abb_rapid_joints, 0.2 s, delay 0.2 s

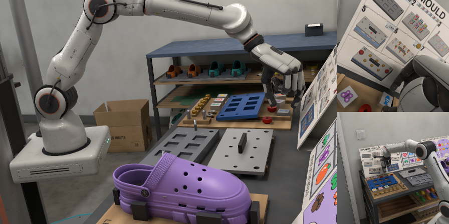R joints 6 31 77 -33 46 24, 802 -114 857, 0 1 -100, 87 -50 -1, 24, tips 21 35 177, 22 97 178, 9 62 106, -14 57 94, -30 56 85. Torso joints 333. Base. Camera 481 -1199 1224, -3 95 -31, 99 0 -11
MoveAbsJ [6.4,31.0,76.5,-33.2,46.5,23.7], vmax, fine, tool0;
g_MoveTo 23.7;
Set_thumb [21.3,34.7,176.6];
Set_index [21.8,97.4,178.3];
Set_middle [8.8,61.9,105.6];
Set_ring [-14.0,57.0,93.9];
Set_little [-30.4,55.6,84.9];
Set_torso [333.3];
Set_base [0.0,0.0,0.0];

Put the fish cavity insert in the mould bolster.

MoveAbsJ [6.5,31.9,78.4,-33.4,43.5,25.9], vmax, fine, tool0;
g_MoveTo 24.0;
Set_thumb [21.5,34.6,176.6];
Set_index [21.5,97.9,178.3];
Set_middle [8.7,61.9,105.2];
Set_ring [-14.2,56.9,93.8];
Set_little [-30.0,55.6,85.0];
Set_base [0.0,-0.2,0.0];
